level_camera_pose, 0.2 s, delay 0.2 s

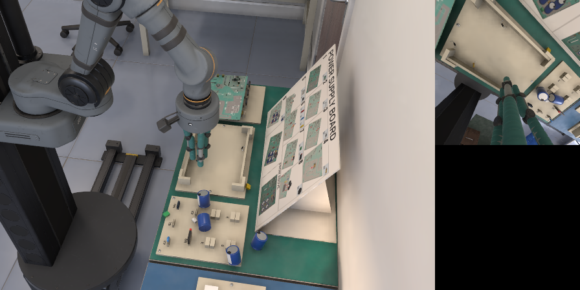R -46 917 814, -1 100 2, 95 1 -31, 20. Base. Camera 1775, 0 73 68, 100 0 0
R489729453499600502595501469020 B500500500

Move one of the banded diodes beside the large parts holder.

R488726451499600501582501443019
